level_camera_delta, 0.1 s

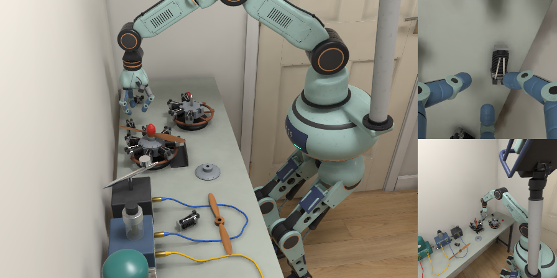R -253 736 1253, -4 100 -2, -100 -4 8, 42, tips 0 -29 146, 25 14 147, -25 14 147. Base. Camera 1618, 0 57 82, 100 0 0

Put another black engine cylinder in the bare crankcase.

R481522491499510502500t500500500i500500500m500500500
